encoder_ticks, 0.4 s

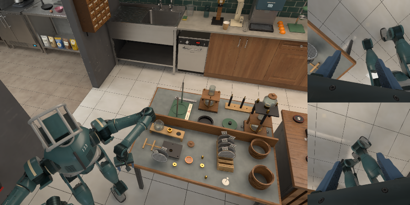R joints 102 60 -91 136 101 -92 106, 308 -201 256, 0 0 -100, -49 -87 0, 74. L joints 117 59 -99 135 -70 91 -132, 308 200 295, 1 0 -100, -44 -90 0, 73. Torso joints 398. Base. Camera 886 7 1480, -54 42 -73, 65 75 -5
3208,2730,1016,3599,3197,996,3251,74,3383,2724,925,3581,1249,3078,549,73,398,0,0,2048

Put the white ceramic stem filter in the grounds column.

3209,2728,1016,3599,3196,997,3253,74,3383,2725,924,3580,1249,3079,548,73,398,112,-24,2216
